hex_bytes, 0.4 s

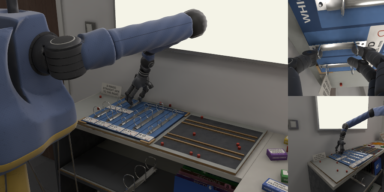R -61 763 1889, -28 94 21, -68 -4 -73, 62, tips 0 -43 176, 15 44 174, -15 38 175. Base. Camera 1599, 0 36 93, 100 1 0

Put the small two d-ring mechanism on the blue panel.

80D7FA837800800800B16800800800800800800800800800800800800
